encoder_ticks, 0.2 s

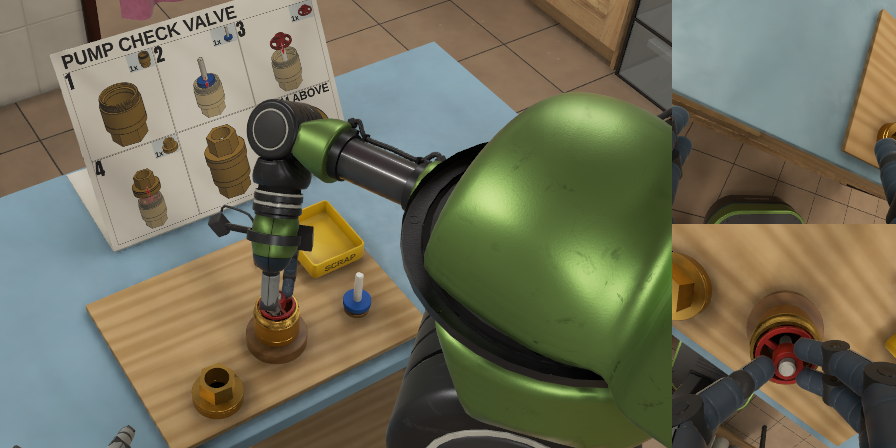R joints -8 27 60 36 -104 67, 577 -91 107, 0 -1 -100, 56 -83 0, 13, tips 0 -15 145, 12 16 146, -12 15 146. L joints 26 -1 84 67 -85 53, 534 256 100, 53 -27 -81, 6 -93 35, 126, tips 0 75 145, 12 -74 147, -12 -74 147. Torso joints 829. Camera -38 517 1128, 46 -53 -71, -73 -68 4
1960,2350,2726,2457,868,2809,13,0,-15,145,12,16,146,-12,15,146,2344,2037,3005,2814,1083,2657,126,0,75,145,12,-74,147,-12,-74,147,829

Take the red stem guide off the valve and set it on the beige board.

1963,2349,2787,2471,830,2859,0,0,-9,143,12,10,144,-12,10,144,2344,2037,3005,2814,1083,2657,126,0,75,145,12,-74,147,-12,-74,147,829
